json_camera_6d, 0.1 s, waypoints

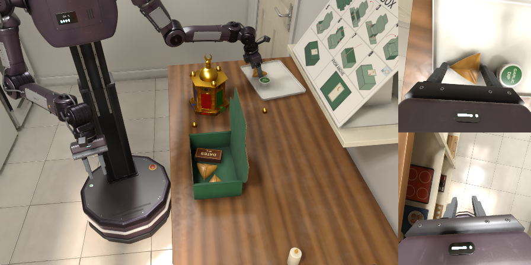R -344 136 1140, 18 92 34, -93 27 -24, 35. L 291 -311 1694, 31 65 69, 26 64 -72, 83. Base. Camera 1796, -4 -74 -67
{"right": {"position": [-0.344, 0.136, 1.140], "rotation": [0.316, 0.274, -0.908, -0.932, 0.270, -0.243], "gripper": 0.035}, "left": {"position": [0.291, -0.311, 1.694], "rotation": [0.913, -0.406, -0.033, 0.260, 0.644, -0.720], "gripper": 0.083}, "base": [0.000, 0.000, 0.000]}

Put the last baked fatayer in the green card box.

{"right": {"position": [-0.344, 0.137, 1.140], "rotation": [0.316, 0.274, -0.908, -0.932, 0.270, -0.242], "gripper": 0.035}, "left": {"position": [0.291, -0.311, 1.694], "rotation": [0.909, -0.415, -0.027, 0.271, 0.640, -0.719], "gripper": 0.079}, "base": [0.000, 0.001, 0.001]}
